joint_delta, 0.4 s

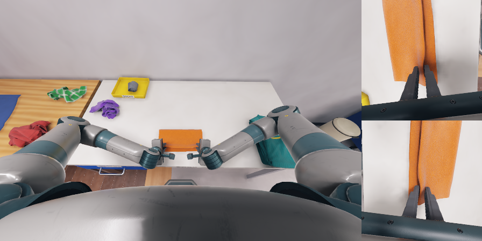R joints 58 30 -124 131 4 -89 33, 400 -111 831, 53 8 -84, 85 -6 53, 16. L joints 52 33 -115 131 3 -88 24, 400 106 832, 53 -9 -84, -85 -5 -52, 15. Torso joints 856. Base. Head 0 57. Camera 125 0 1567, 54 0 -84, 0 -100 0

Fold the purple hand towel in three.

R495499497512485481502511 L495499497512482483502511 B500500500 E500500
